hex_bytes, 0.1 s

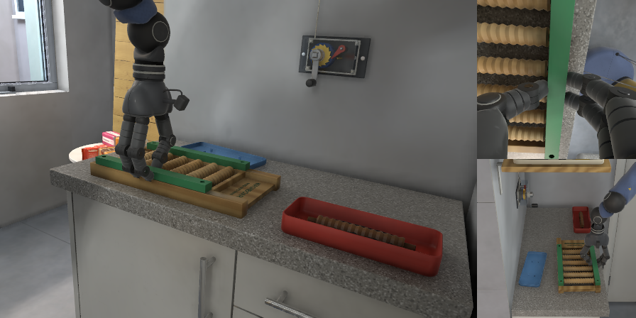R -166 242 710, 0 100 0, -46 0 -89, 17, tips 0 -20 175, 15 19 177, -15 19 177. Base. Camera 291, 2 29 96, 100 -7 0

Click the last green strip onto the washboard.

80180081F800800800FC2800800800800800800800800800800800800
